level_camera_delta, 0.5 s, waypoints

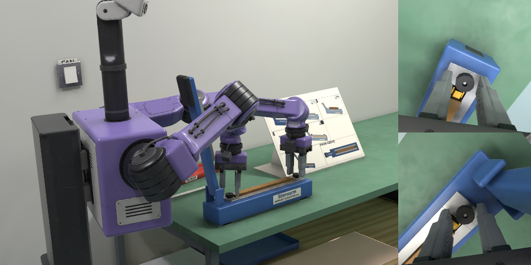R 64 649 1766, -6 100 -5, -100 -6 1, 34. L 293 649 1927, 0 100 0, 77 0 -64, 34. Base. Camera 736, -1 25 97, 100 5 0

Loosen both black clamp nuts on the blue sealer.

R500500500500498500479 L500500500500498500479 B500500500
